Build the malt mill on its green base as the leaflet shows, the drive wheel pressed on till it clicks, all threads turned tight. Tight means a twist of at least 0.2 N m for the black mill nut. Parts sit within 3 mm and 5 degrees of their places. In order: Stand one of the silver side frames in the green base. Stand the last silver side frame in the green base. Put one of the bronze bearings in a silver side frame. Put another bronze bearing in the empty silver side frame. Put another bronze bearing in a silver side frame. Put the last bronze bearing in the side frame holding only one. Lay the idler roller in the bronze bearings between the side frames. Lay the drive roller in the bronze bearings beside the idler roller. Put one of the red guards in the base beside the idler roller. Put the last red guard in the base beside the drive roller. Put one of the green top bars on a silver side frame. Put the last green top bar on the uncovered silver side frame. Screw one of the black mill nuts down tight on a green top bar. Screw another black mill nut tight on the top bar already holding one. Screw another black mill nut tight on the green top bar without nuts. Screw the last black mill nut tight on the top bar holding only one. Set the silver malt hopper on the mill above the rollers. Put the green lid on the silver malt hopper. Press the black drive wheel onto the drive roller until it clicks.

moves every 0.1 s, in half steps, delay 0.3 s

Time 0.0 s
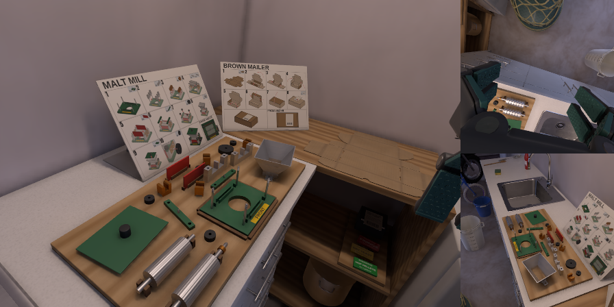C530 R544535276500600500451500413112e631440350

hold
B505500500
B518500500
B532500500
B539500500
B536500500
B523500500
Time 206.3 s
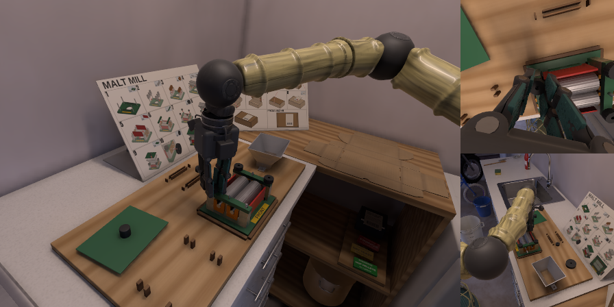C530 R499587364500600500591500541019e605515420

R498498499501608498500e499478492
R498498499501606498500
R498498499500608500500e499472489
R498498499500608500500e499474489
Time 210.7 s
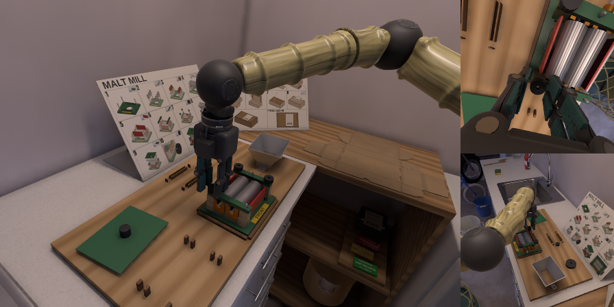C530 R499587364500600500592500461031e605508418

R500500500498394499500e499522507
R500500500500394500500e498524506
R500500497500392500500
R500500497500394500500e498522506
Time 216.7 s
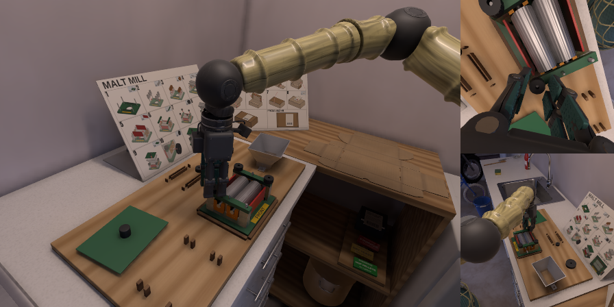C530 R499587364501600500536500407031e604502415

R500500497500394500500e500526510
R500500497500392500500
R500500500498392499500e500528510
R500498500500392500500
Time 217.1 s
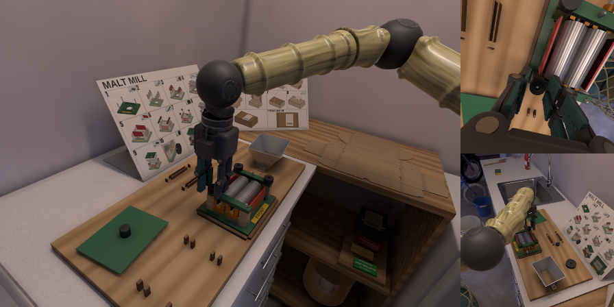C530 R499587364500600500592500461031e605508418

R500502500500392500500e503524510
R500500500500392500500
R500500500500394500500e499524507
R500500500500396500500
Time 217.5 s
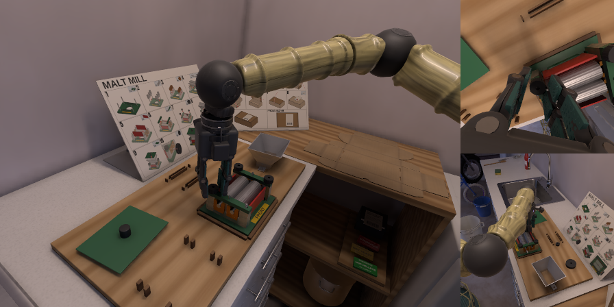C530 R499587364500600500592499539031e604513419

R500500497498398499500e498524506
R500498497498396499500
R500502500500398500500e499518504
R500500500500428500500
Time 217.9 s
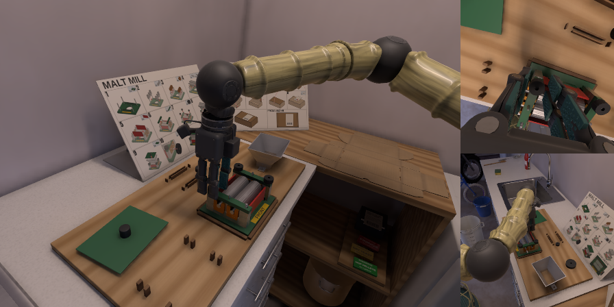C530 R499587364500600500538500592031e604518421

R501500498500470500500
hold
hold
R500500500500542500468e500498500
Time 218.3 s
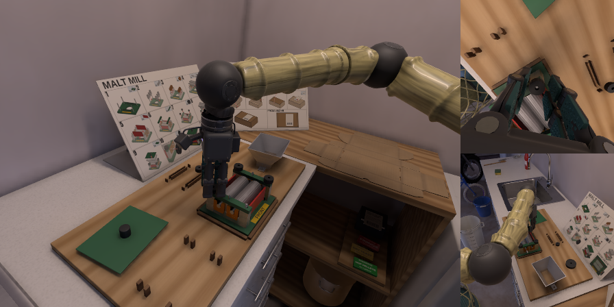C530 R499587364501600500479500598031e604521422

R500500500500584500500
R498500499500602500500e501484496
R498498499500602500500
R498498499502604501500e499482494
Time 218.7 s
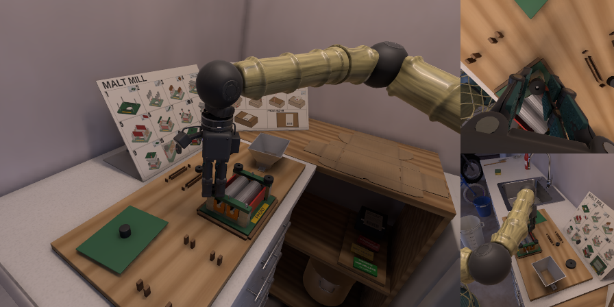C530 R499587364501600500498500600022e604521422

R498498499503606500500
R498498499500608500500e498482493
R498498499500608500500
R498498499500608500500e499478492
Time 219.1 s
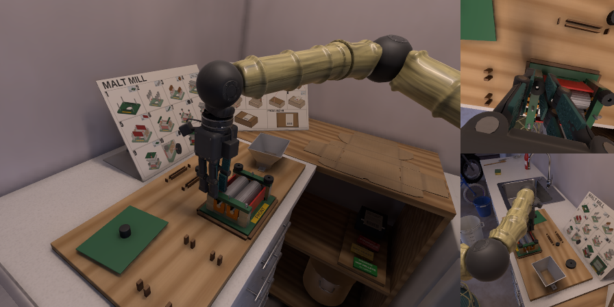C530 R499587364500600500568500573019e605517421

R498498499500608500500e499478492
R498498499501608498500e499478492
R498498499501606498500
R498498499500608500500e499474489
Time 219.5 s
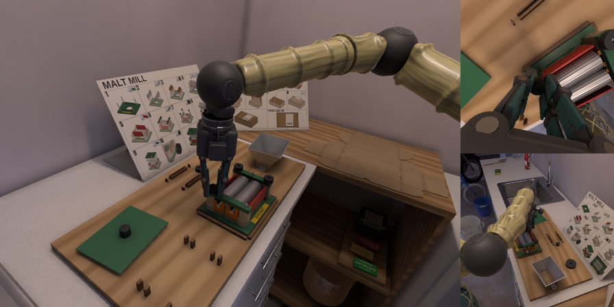C530 R499587364500600500600500502019e605512419

R498498499500608500500e499476489
R498498499500608500500e497474488
R498498499501608498500e497470485
R498498499501608498500e497470485
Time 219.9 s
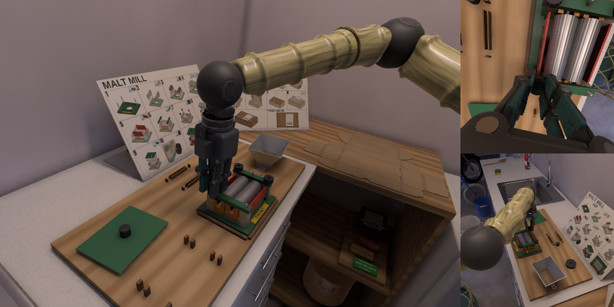C530 R499587364500600500572500430019e605507417

R498498499502608501500
R498498499502610501500e498466483
R498498499500612500500
R498498499500612500500e498466480
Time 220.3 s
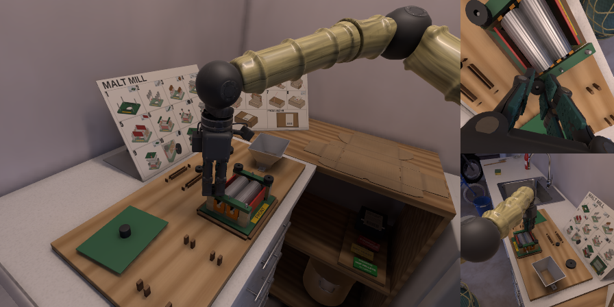C530 R499587364501600500502500400020e604502415

R498498499502612501500e499466479
R498498499502612501500
R498498499500612500500e495460473
R498498499500612500500e495462473
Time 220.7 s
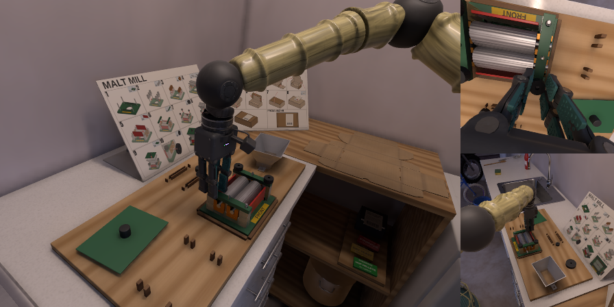C530 R499587364501600500430500428021e604494411

R498498499500612500500e495460468
R498498499500616500500e494454462
R498496499500586500500
R498496499502542501500e497482485
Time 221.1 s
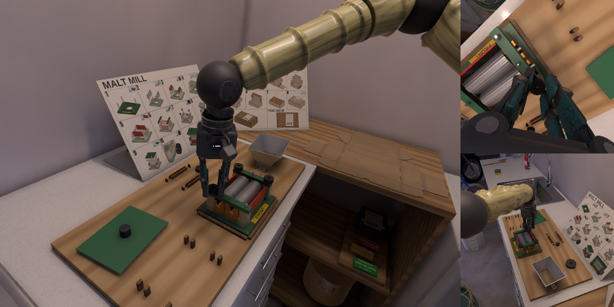C530 R499588364501600500400501500021e603487406

hold
hold
R498496499500502500512
hold
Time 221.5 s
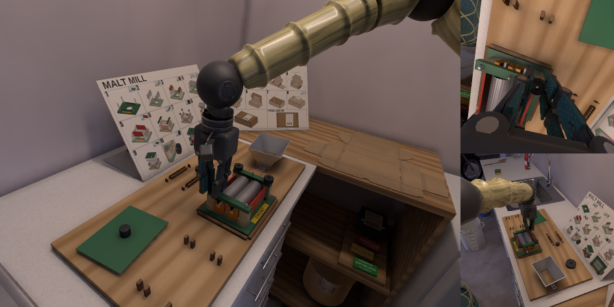C530 R499588364501600500412500547020e603480400

hold
hold
hold
R500488500
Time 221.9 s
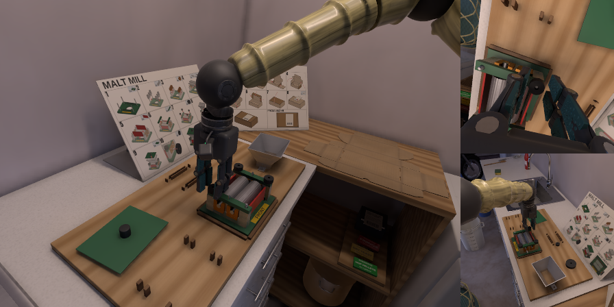C530 R499587364501600500412500547033e603480400

R500468500
R493464522500482500500e514502511
R484478559500454500500e513532533
R477504588500436500500e508554545
R472524597500428500500e501564544
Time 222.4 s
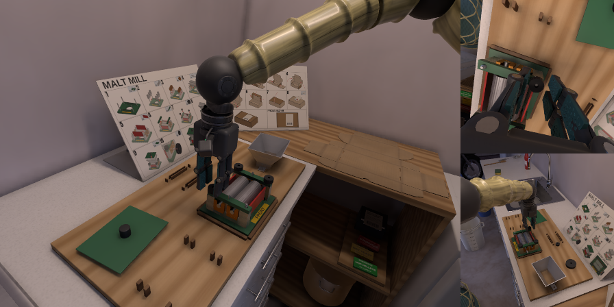C530 R499584364500600500412500548032e604478400

R473534596500426500500e496566540
R476536593500426500500e494566536
R475538590500430500500e492562529
R476540586502434501500e492558524
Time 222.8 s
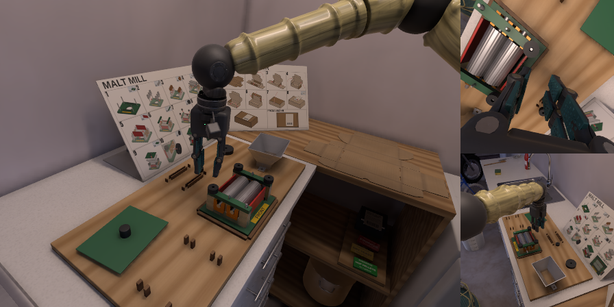C530 R494583381500600500400500508032e605488408

R480536574502446501500e491550518
R487528553502458501500
R490522533502472501500
R494518518502484501500
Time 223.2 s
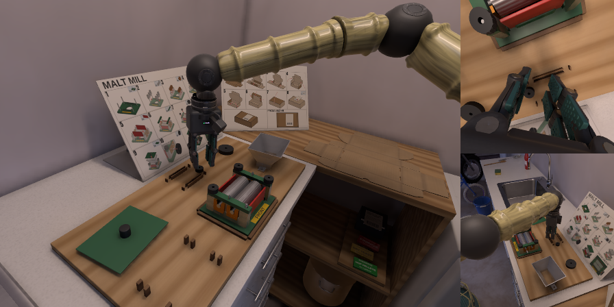C530 R488591400501600499410500457032e603502414

R497512508502492501500
R499504502
R500500500500500500500
hold
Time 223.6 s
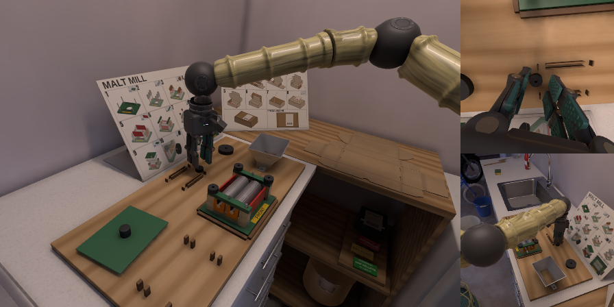C530 R486597408501600500422500438032e602508416

hold
R501502498500500500496
R501514498
R501528498
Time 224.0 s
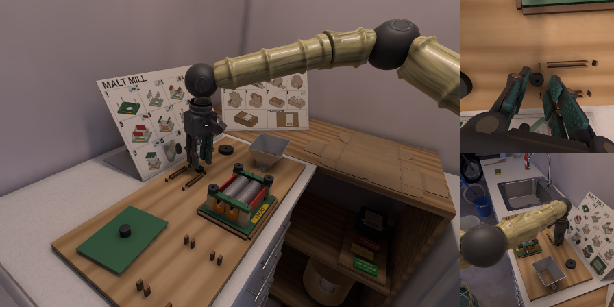C530 R486598409500600500423500437032e602508416

R498530499
R498522499
R500512500e499512504
R501504498
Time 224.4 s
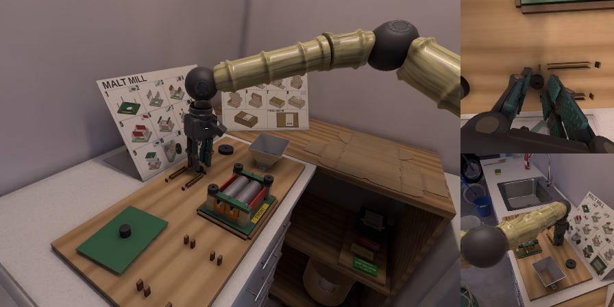C530 R486601409500600500423500437028e601509416

hold
hold
R500500500500500500472
hold
